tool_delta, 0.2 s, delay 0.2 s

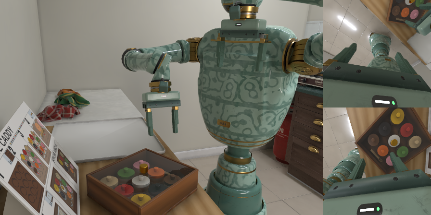R 10 285 741, 8 97 -24, -94 -1 -34, 70. L 219 74 720, 0 100 1, -70 -1 71, 110. Base. Camera 1296, 1 27 96, 100 -2 0

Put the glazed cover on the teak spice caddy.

R495489499501499500500 L500500500500500500500 B500500500
